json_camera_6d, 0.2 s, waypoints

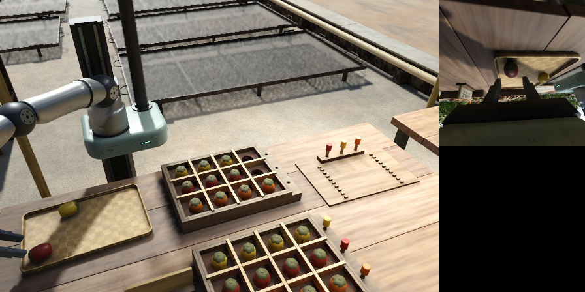R -510 254 894, 61 35 71, -52 -50 69, 46. Base. Camera 802, -1 -81 -59
{"arm": {"position": [-0.510, 0.254, 0.894], "rotation": [-0.594, 0.796, 0.120, -0.524, -0.496, 0.692], "gripper": 0.046}, "base": [0.000, 0.000, 0.000]}

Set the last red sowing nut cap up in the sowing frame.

{"arm": {"position": [-0.506, 0.261, 0.901], "rotation": [-0.594, 0.796, 0.120, -0.524, -0.496, 0.692], "gripper": 0.046}, "base": [0.000, 0.000, 0.000]}
